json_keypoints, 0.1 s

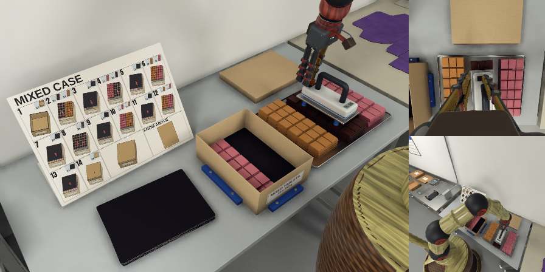R 553 -274 138, 13 1 -99, 4 -100 0, 32. Base. Camera -6 545 778, 58 -43 -69, -60 -80 -1
{"arm": {"points": [537.5, -275.2, 257.4, 552.3, -248.2, 138.4, 554.6, -300.5, 138.4]}, "base": [0.0, 0.0, 0.000]}

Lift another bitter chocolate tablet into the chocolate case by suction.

{"arm": {"points": [537.4, -267.5, 255.6, 552.0, -240.0, 136.8, 554.3, -292.3, 136.5]}}
